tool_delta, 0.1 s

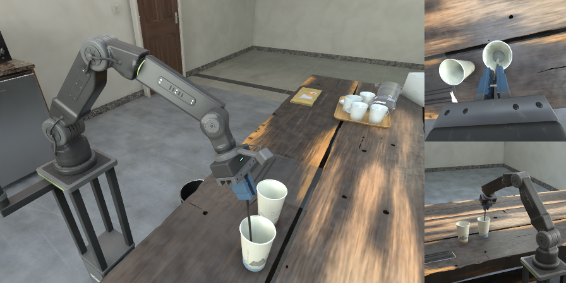R 74 419 456, 40 88 -26, -55 0 -83, 10. Camera 647, -1 52 85, 100 1 0

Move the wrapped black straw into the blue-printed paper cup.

R490501514500500500497
